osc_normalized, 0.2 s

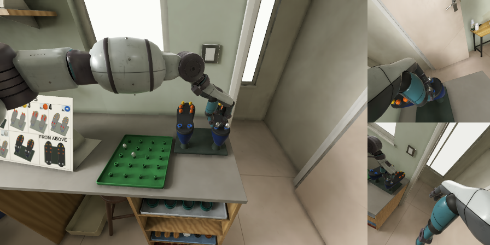R 469 -432 470, 0 0 -100, 100 0 0, 119, tips 21 -14 152, 30 130 154, 6 130 155. L 713 -104 176, 1 -1 -100, -25 97 -2, 2, tips 23 -42 153, 25 -73 154, 9 -56 78. Base. Head 3 36. Camera 243 6 514, 81 4 -59, 5 -100 0

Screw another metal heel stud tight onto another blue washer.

[0.000, 0.000, 0.000, 0.000, 0.000, 0.000, -1.00, 0.000, 0.000, 0.000, 0.000, 0.000, 0.000, 0.000, 0.000, 0.000, 0.001, -0.003, -0.002, 0.004, 0.001, -0.431, 1.00, 0.000, 0.000, 0.000, 0.000, 0.000, 0.000, 0.000, 0.000, 0.000, 0.000, 0.000, 0.000, 0.000, 0.000]
